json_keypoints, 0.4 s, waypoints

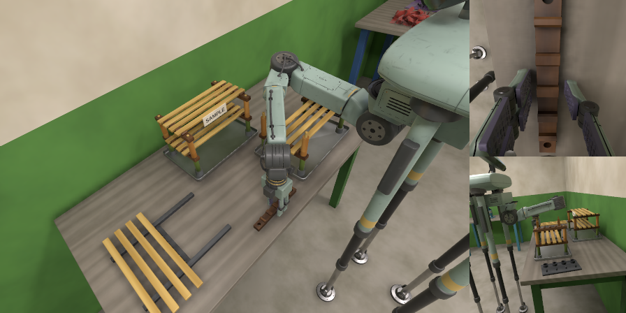R 337 318 786, -1 0 -100, 99 13 -1, 39. Base. Camera 1 667 1552, 58 -37 -73, -61 -78 -10
{"arm": {"points": [337.3, 318.9, 905.9, 307.4, 314.5, 786.0, 366.1, 322.3, 785.7]}, "base": [0.0, 0.0, 0.000]}

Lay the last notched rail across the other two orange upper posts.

{"arm": {"points": [336.9, 319.1, 900.3, 307.0, 315.0, 780.4, 365.7, 322.9, 780.1]}, "base": [-0.2, 0.2, 0.000]}
